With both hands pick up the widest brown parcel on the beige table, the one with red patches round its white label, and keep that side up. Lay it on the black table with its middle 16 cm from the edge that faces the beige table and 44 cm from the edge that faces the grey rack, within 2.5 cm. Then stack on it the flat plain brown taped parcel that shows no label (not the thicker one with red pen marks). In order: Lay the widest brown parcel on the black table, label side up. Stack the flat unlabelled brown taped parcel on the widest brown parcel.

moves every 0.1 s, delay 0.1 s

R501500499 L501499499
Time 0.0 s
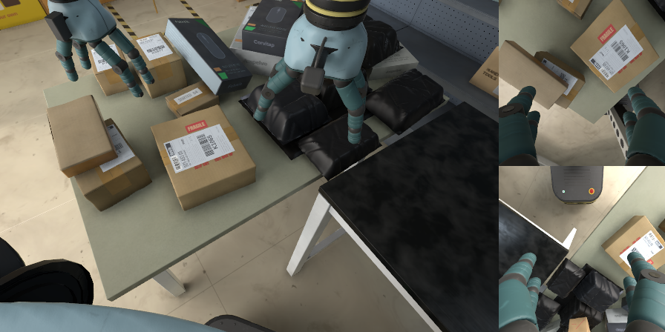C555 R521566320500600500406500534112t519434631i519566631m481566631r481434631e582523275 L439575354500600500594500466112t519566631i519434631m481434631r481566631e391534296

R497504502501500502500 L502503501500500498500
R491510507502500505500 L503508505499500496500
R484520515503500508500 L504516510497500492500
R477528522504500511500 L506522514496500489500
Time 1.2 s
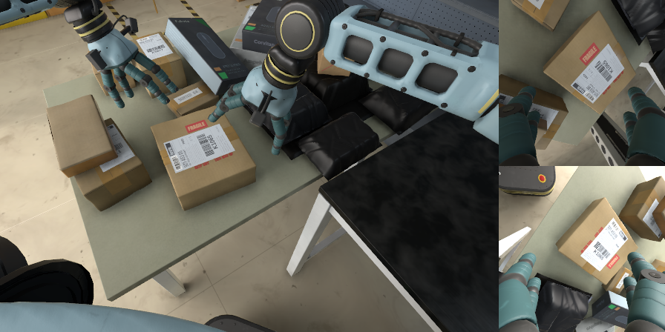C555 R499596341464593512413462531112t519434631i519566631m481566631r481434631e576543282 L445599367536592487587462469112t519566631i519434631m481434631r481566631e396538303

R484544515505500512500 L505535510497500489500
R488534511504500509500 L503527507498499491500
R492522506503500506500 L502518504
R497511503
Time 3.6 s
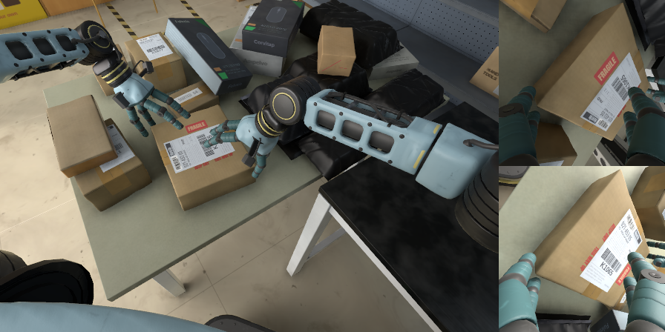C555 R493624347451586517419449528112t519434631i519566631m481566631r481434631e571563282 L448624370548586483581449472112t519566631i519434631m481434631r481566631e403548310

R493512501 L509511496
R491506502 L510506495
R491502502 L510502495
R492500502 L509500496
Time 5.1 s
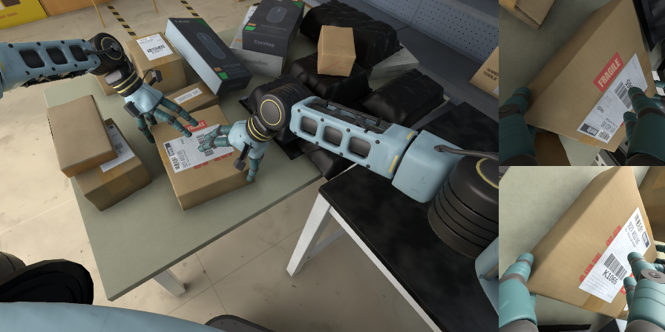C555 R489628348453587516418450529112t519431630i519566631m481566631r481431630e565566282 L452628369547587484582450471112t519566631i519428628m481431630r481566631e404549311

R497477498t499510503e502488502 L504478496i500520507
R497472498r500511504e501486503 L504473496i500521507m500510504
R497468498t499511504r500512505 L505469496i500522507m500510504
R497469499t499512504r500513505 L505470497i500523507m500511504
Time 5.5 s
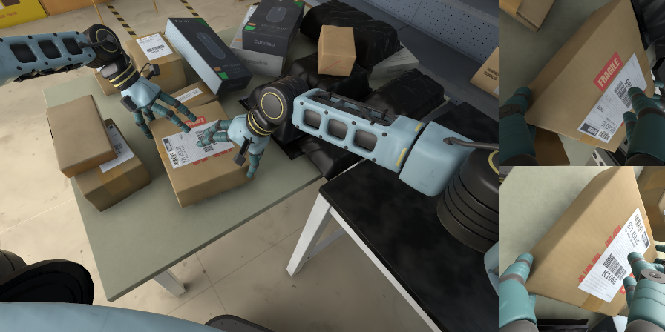C555 R489623348452586517419450529112t519431630i519566631m481566631r481430630e567562283 L452623369547587484582450472112t519566631i519428629m481431630r481566631e402547309

R497472499r500514505 L505473497i500524507
R497479499t499513505 L504480497i500525508m500511504
Rr500515505 L505487496i500526508m500512504
Rt499514505r500515505 Li500526508
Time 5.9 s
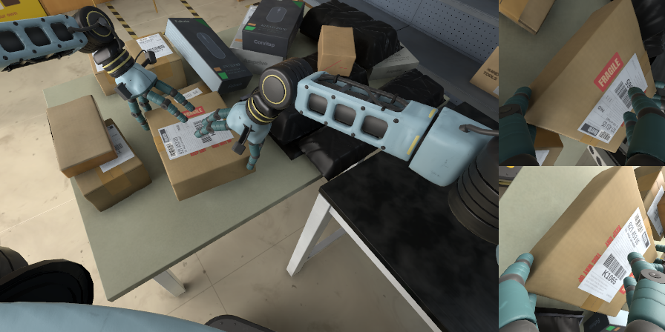C555 R489615348453587517418450529112t519431630i519566631m481566631r481431630e568558283 L452615369547587484582450472112t519566631i519429629m481432630r481566631e401545308

Rr500516505 L505496496i500527507
Lm500512504
Rt498515505r500517505 Li500528507
R497495498 L506496495i500529507
R501488494t498516504r500517504 L510489491i500529507
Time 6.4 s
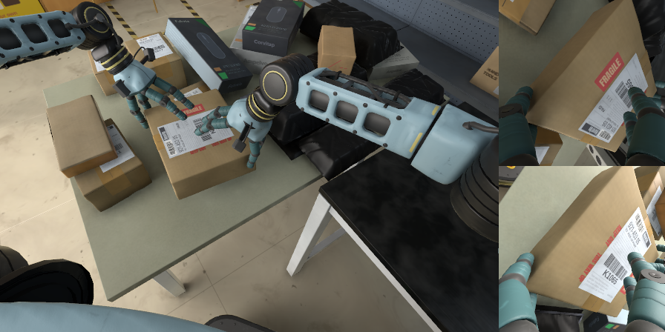C555 R489614348453587516418450529112t519432631i519566631m481566631r481432630e568558283 L451614369547587484582450471112t519566631i519431630m481433631r481566631e400545308

R506479488r500517504 L516480486499501498500i500530507
R514469482 L524470479
R522462477r500517505 L532463474i500531507e493488491
R534463474t498515504e544482487 L543464471i500532507e497487495
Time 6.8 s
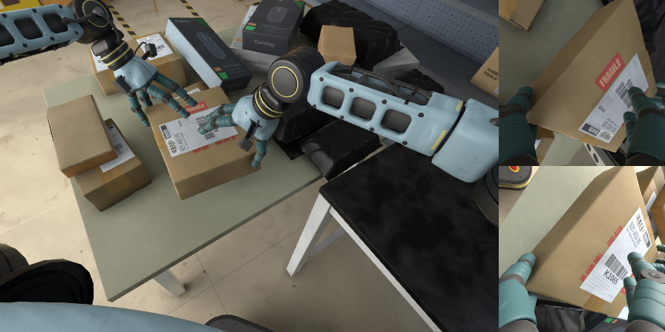C555 R493609344453587517418450529112t519434630i519566631m481566631r481433630e573556282 L455608365547587484582450471112t519566631i519431630m481433631r481566631e399544306

R544468474e550485481 L554469470m500512504e503488501
R553478476t498515505e552491475 L563479472i500533507e511488508
R559486479e551497471 L568487475
R561492482e548500468 L571493477i500533506m500512503
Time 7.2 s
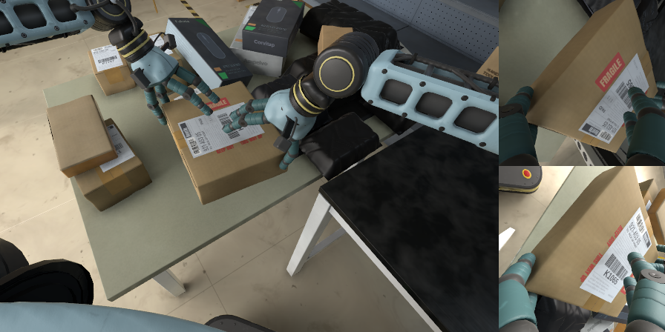C555 R508600336453587517418450529112t519434631i519566631m481566631r481433630e589550277 L470600358547587484582451471112t519566631i519432630m481434631r481566631e398539305

R562495483 L572495478i500534506
R562497483 L572497478
R562497482r500518506 L572497477
R562497482 L572498477i500534506m500510503
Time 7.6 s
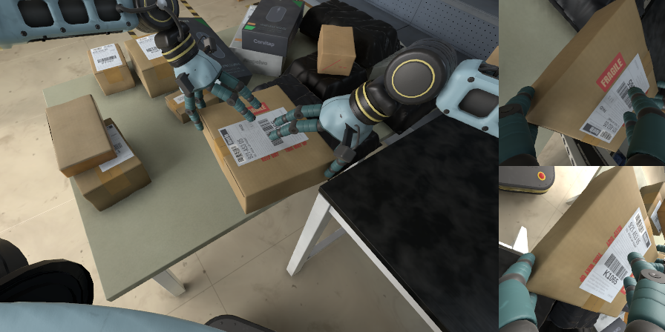C555 R529599330453587517419450529112t519433631i519566631m481566631r481433630e604550265 L491598352546587483582451471112t519566631i519433630m481435631r481566631e406535311

R562497483t498516505e531503459 L573498477e544491521
R562499483r500519506e527502459 L573499478m500509503e549492520
R562500483e523501460 L572499478e552493518
R562503484t498517505e519503462 L572503479m500509503
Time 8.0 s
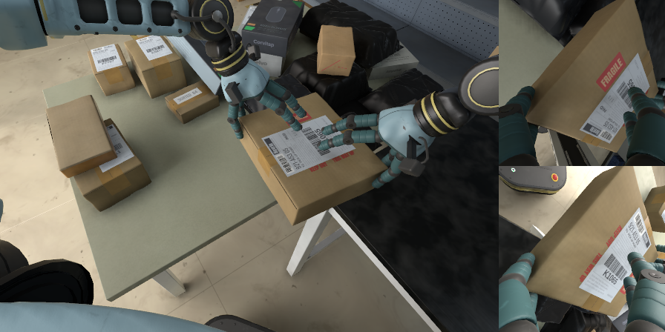C555 R551599325453587517419450529112t519433631i519566631m481566631r481433631e615551251 L512599346546587483582451471112t519566631i519433630m481435631r481566631e420533318

R561505484r500520505e516504463 L571505479i500534507m500508503
R560509485e513505465 L571509479
R560512485e510505469 L570512479
R559513485e508504472 L570513479i500535507
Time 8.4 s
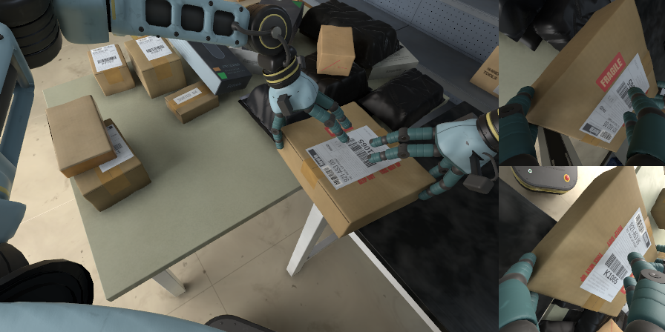C555 R572602319453586517419450529112t519434631i519566631m481566631r481434631e621552238 L533602341546587483582451471112t519566631i519432630m481434631r481566631e437532322

R559515485 L570514480i500536507
R558515485 L569515480i500536507m500508503
R557516486 L568516480i500537507
R552519487 L563519480
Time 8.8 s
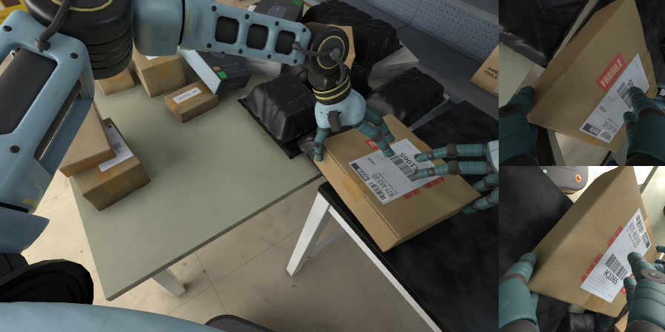C555 R593607314452586516419450530112t519435631i519566631m481566631r481434631e623553229 L554607336546587483582451471112t519566631i519433631m481435632r481566631e456535322

R545522488 L556522482
R533525491t498515504 L544525485i500537506
R522526494 L533526487m500507502
R511524497r500518504 L522524490
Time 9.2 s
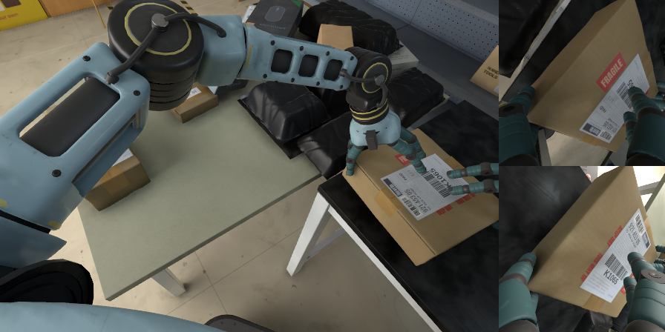C555 R609615310452586516419450530112t519435631i519566631m481566631r481434631e623555225 L570615332546587483582451471112t519566631i519433631m481435632r481566631e473543318

R504520499 L515521492i500537506
R499514501t498514504 L511515493
R496509501 L508509494
Rr500517505 L506504494m500506502
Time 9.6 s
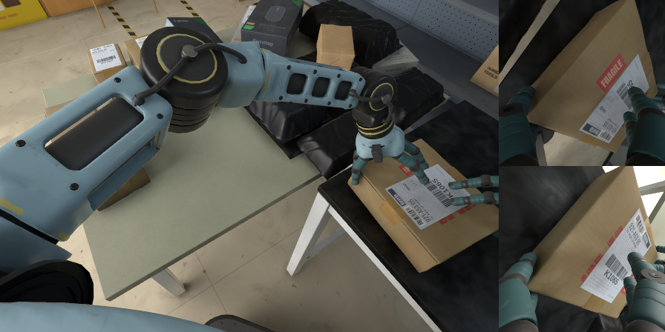C555 R613622308453587516419450530112t519435631i519566631m481566631r481434631e623557226 L574622331546587483582451471112t519566631i519433631m481435631r481566631e479550315

Li500538506
R493500502
Rt498513504
hold
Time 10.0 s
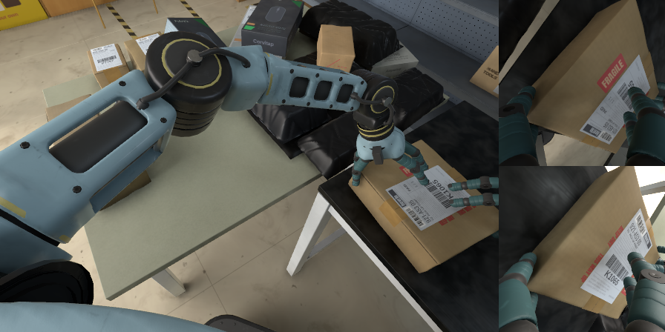C555 R613623309453587516418451530112t519435631i519566631m481566631r481434631e623557226 L575622331546587484582451471112t519566631i519434631m481435632r481566631e481551315

L504500494m500505501
hold
Lm500504501
Rt498513503
R499498499e500497502 L498498498m500503501
R509495493r500516505 L488495504
R518487488r500516505 L478487510
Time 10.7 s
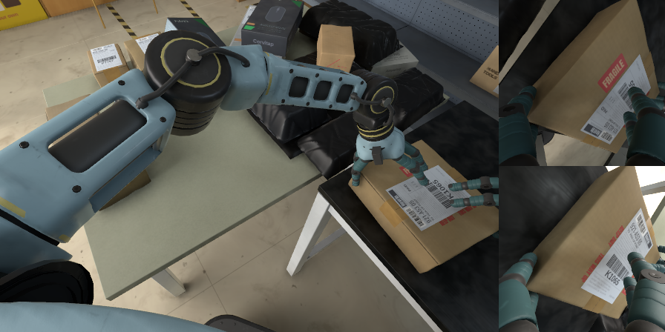C555 R614623308453587516418451529112t519436632i519566631m481566631r481436632e623557227 L574623331546587484582451471112t519566631i519436632m481436632r481566631e480551315

R525476484t498508503r500513504 L470474515i500531504m500499500e469480514
R527465482t498503501r500508502 L461462516500499499500i500518501m500497499
R527460481t500494499r500496499 L454456516501497501500i500493499m500496499
R524464482t502490497r500488496 L447460516502494503500i500473496
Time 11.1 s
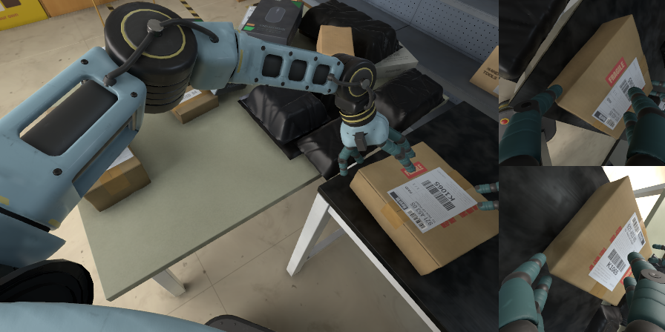C555 R622616303452586517419449528104t516445634i519566631m481566631r481449636e623555223 L565615336548586484581449471083t519566631i519467637m481436632r481566631e471546320

R523471483t502490497r500487496 L440468516504492505500i500470495
R521480483r500490497 L433476515505490507500i500477495
R521484483r500494498 L429481514505489508500
R520486483 L428483513505488509500e452464491
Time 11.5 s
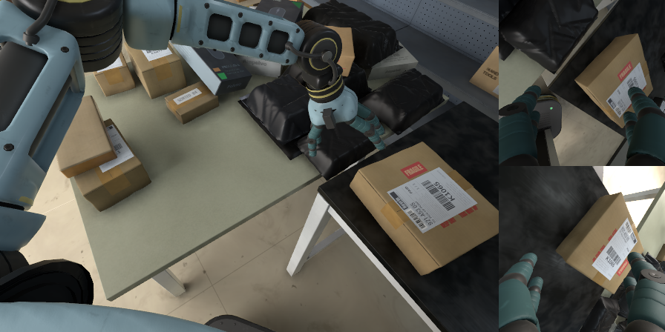C555 R630607298451586517419448528112t518435631i519566631m481566631r481436632e624553219 L546605341545589492586455477112t519566631i519438633m481434631r481566631e455533322

R520487483 L428485513505488509500e453468487
R519488484 L428486513506487509500e450478487
R518489485 L428487512506487509500e445493488
R515490487 L428488511506487509500e441506489
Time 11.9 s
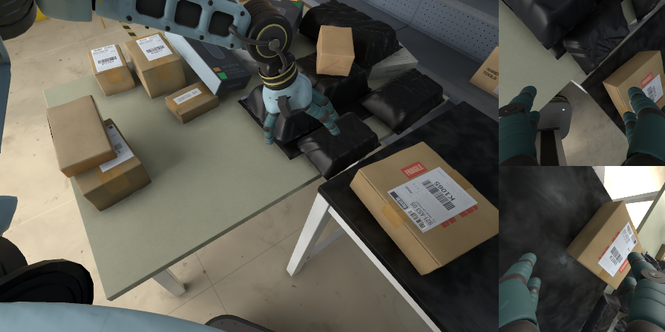C555 R637603293451586517419448528112t518434631i519566631m481566631r481434631e624552217 L523601346537593504592463487112t519566631i519435632m481434631r481566631e438522320

R510493491 L427491510506488509500e441514487
R505495494 L426494509506487509500e442519484
R502498497 L426497508506487509500e445521481
L426499507506487509500e447525478
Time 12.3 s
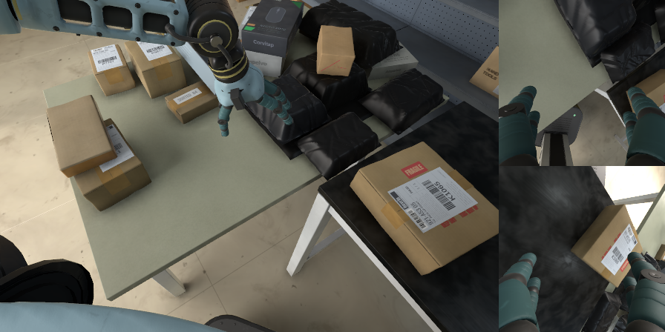C555 R641601290451586517419448528112t518434631i519566631m481566631r481434631e624551217 L500598350528595515596472498112t519566631i519434632m481434631r481566631e418524315

L426500506506487509500
L425500505506487509500
L425500506507487509500e457527468
L425500505507487509500
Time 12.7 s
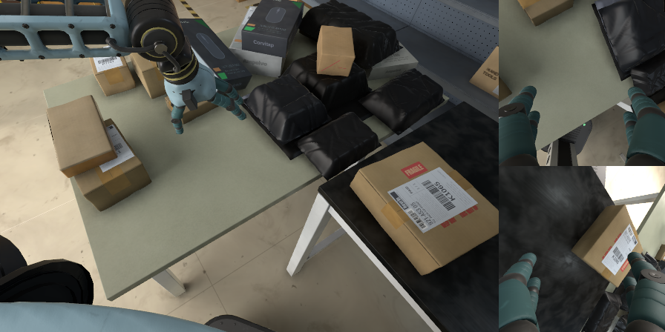C555 R641601290451586517419448528112t518434631i519566631m481566631r481434631e624551217 L477598353517595525597480510112t519566631i519434632m481434631r481566631e401532307

L425500505506486510500
L426501503506486510500
L426502500506486510500
L426504497507486510500
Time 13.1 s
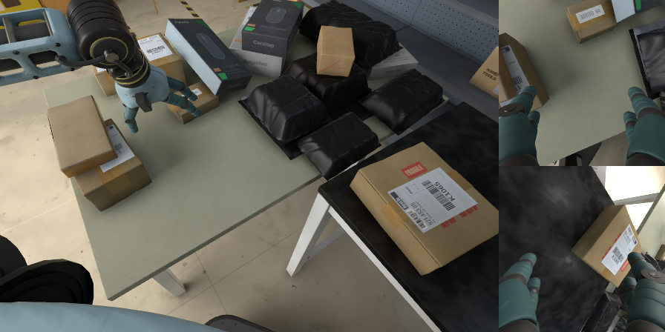C555 R641601290451586517419448528112t518434631i519566631m481566631r481434631e624551217 L453598355504594533597488523112t519566631i519434632m481434631r481566631e388542296

L426504495507485510500
L426505494507485510500
L426506494507485510500
L429508495506487509500
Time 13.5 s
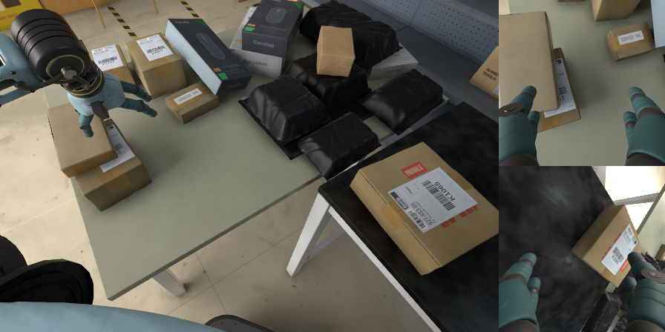C555 R641601290451586517419448528112t518434631i519566631m481566631r481434631e625551217 L430599355490591540593494537112t519566631i519434632m481434631r481566631e381552281

L434510497505489508500
L444511498503491506500e497516472
L457510499502494505500
L471508500502496503500
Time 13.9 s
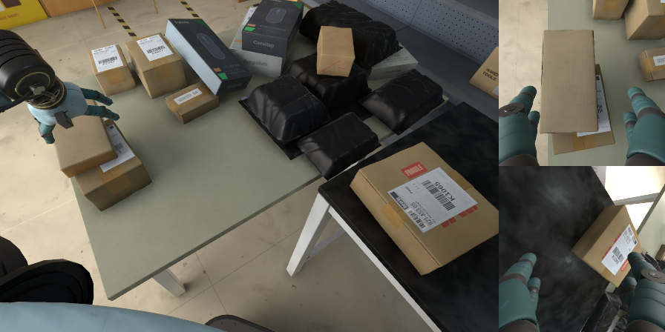C555 R641601290451586517419448528112t518434631i519566631m481566631r481434631e625551217 L409602354478588543588499547112t519566631i519434632m481434631r481566631e378559269

L484505500501498502500
hold
hold
hold
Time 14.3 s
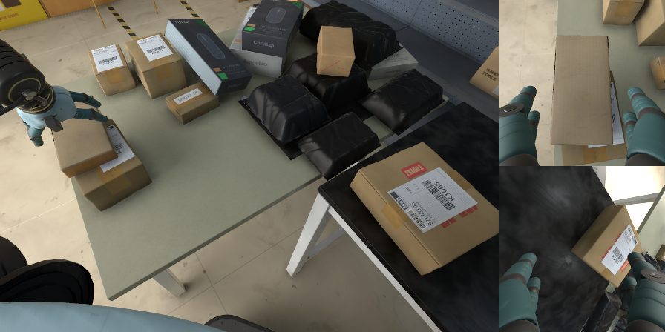C555 R641601290451586517419448528112t518434631i519566631m481566631r481434631e625551217 L404604355475587543587500550112t519566631i519434632m481434631r481566631e378561265

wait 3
R499499499 L499500499
hold
L498500500
L499500500
hold
hold
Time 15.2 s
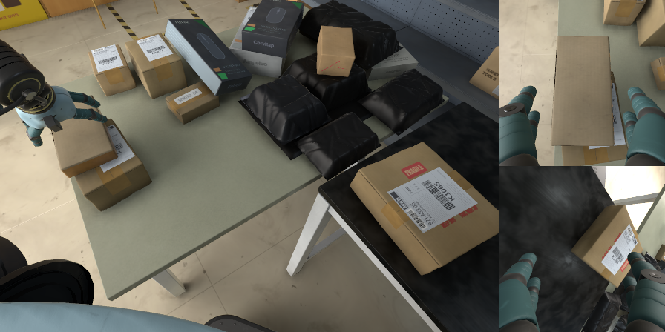C555 R641601290451586517419448528112t518434631i519566631m481566631r481434631e625551217 L403604355475587543587500550112t519566631i519434632m481434631r481566631e378561265

hold
Lt500502499i500498499m500499499r500502499
Lt500509496i500490495m500491496r500509496
Lt500519489i500480489m500481489r500519489
Lt500524484i500475484m500476484r500524484
Lt500519486i500480485m500479485r500521485
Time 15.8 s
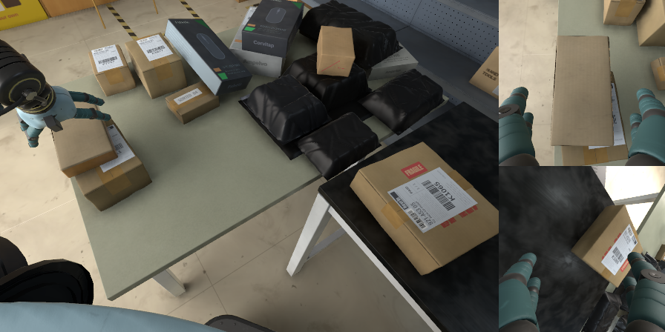C555 R641601290451586517419448528112t518434631i519566631m481566631r481434631e625551217 L404604355475587543587500550112t519579624i519422625m481422625r481578625e378561266

Li500488490m500487490r500513490
hold
hold
hold
L499507499t500487508i500513508m500513508r500487508
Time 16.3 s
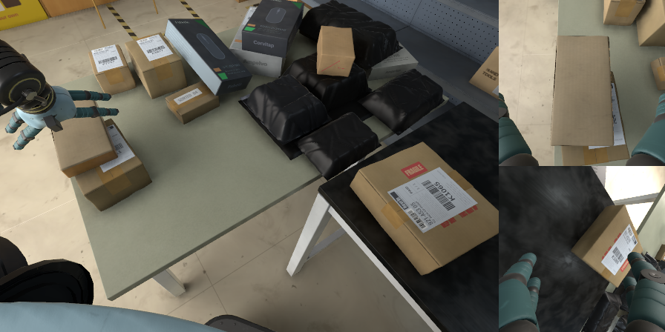C555 R641601290451586517419448528112t518434631i519566631m481566631r481434631e625551217 L404604355475587543587500550112t519593614i519406613m481406613r481594613e378561266

L499515499t500487509
L499525499t500487508i500512507m500512507r500488507
L500530499t500490506i500511507m500512507r500488507
L500531499i500511506m500511506r500489506
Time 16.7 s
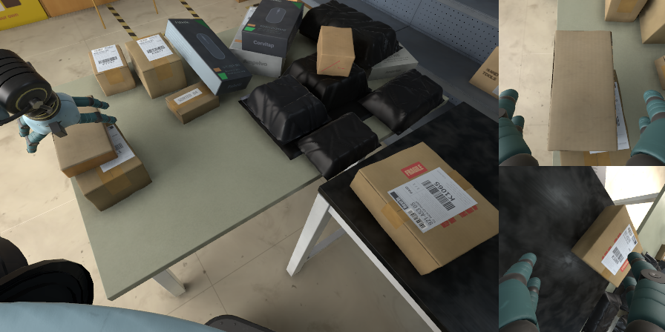C555 R641601290451586517419448528112t518434631i519566631m481566631r481434631e625551217 L403610355475587543587500550112t519580623i519419621m481418621r481582621e377561265

L500527499i500504503m500504503r500496503
L499520499t500498501i500504502m500503501r500497501e500494505
L500515499t500488505i500519507m500517507r500482507e499492504
Lt500500501i500500501m500500501r500499501
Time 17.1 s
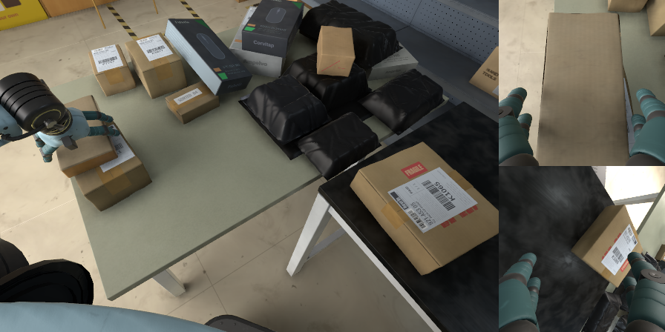C555 R641601290451586517419448529112t518434631i519566631m481566631r481434631e625551217 L403618355475587543587500550112t519574626i519426626m481426626r481574626e377559266

L500504499t500496502i500508503m500507503r500493503
Lt500506498i500492497m500493498r500506498
Lt500504498i500494497m500494497r500506498
Lt500504498m500493497r500507497
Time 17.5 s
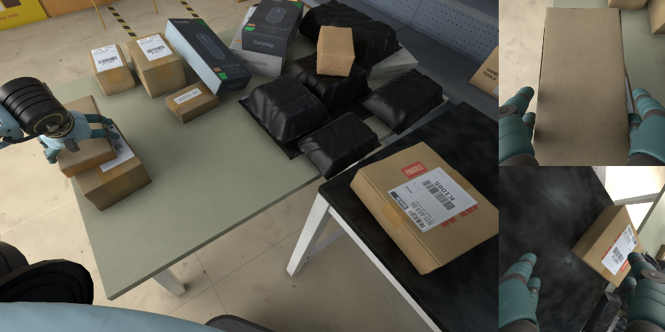C555 R641601290451586517419448528112t518434631i519566631m481566631r481434631e624551217 L403619355475587543587500550112t519572628i519431629m481428628r481572627e377558267

Lm500498499r500503499
Lt500494503i500503502m500506503r500494503
Lt500494503m500507504r500493504
Lt500495503r500493504
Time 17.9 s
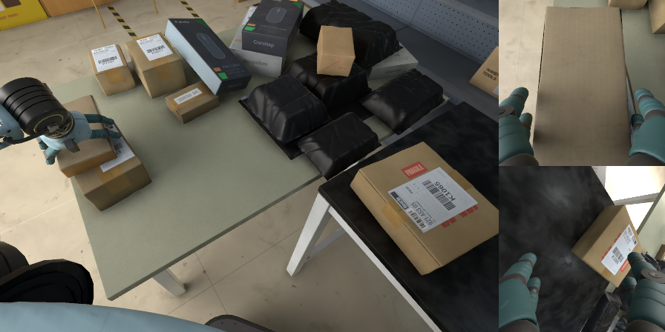C555 R641601290451586517419448528112t518434631i519566631m481566631r481434631e625551217 L403620355475587543587500550112t519571628i519428627m481427627r481574627e377558267

Lt500496502i500504502m500499500r500499500
Lt500496502i500504503m500500499
Lt500496501i500504502
Lt500494500i500504501m500501500
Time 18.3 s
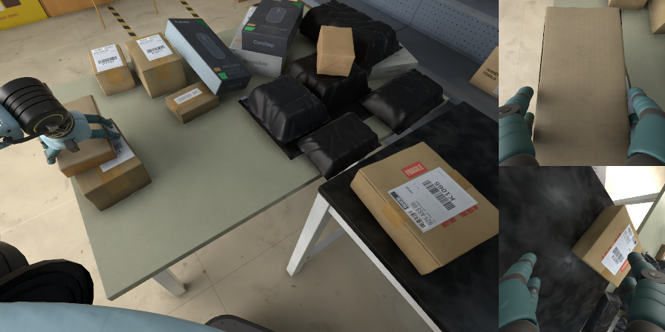C555 R641601290451586517419448528112t518434631i519566631m481566631r481434631e625551217 L403620355475587543587500550112t519566631i519432630m481427627r481572627e377558267

Li500506501m500499500r500501500
Lt500500501i500506500m500498499
R499499499 Lt500497501i500502501m500501500r500499500
Lt500491502i500508503m500508503r500492503
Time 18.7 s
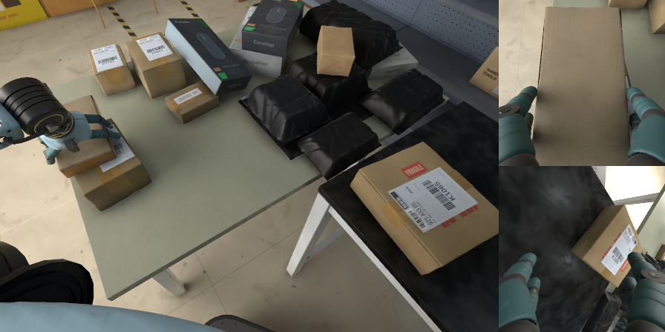C555 R641601290451586517419448528112t518434631i519566631m481566631r481434631e625551217 L403620355475587543587500550112t519564631i519436631m481426627r481573627e377558267

Lt500486502i500514504m500514505r500486505
Lt500486503i500520505m500517506r500483506
Li500521505r500487505
Lt500487503r500489504
Lm500514505
L499499499
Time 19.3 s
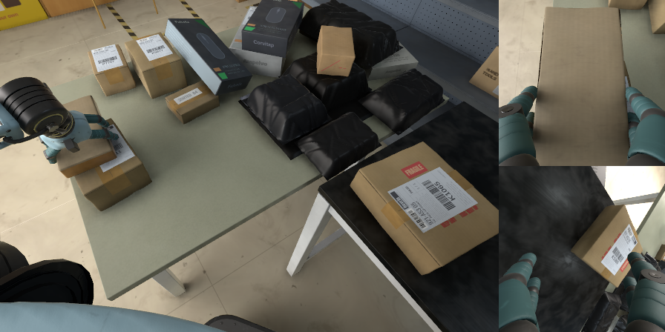C555 R641601290451586517419448528112t518434631i519566631m481566631r481434631e625551217 L403620355475587543587500550108t519561631i519437632m481431628r481568629e377558267

L499496499
L499490499
L500481499
L500476499
L500476499
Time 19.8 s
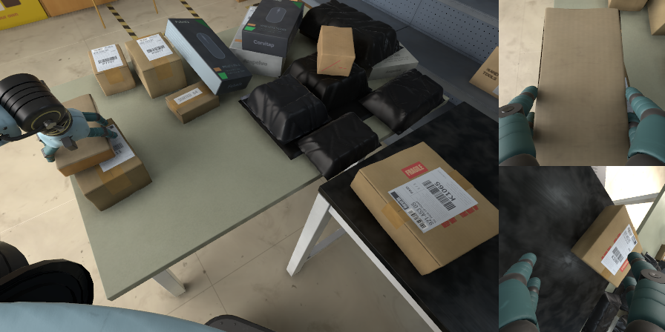C555 R641601290451586517419449529112t518434631i519566631m481566631r481434631e625551217 L403617355475587543587500550108t519561631i519437632m481431628r481568629e377558266

R500500499 L500482499
hold
hold
hold
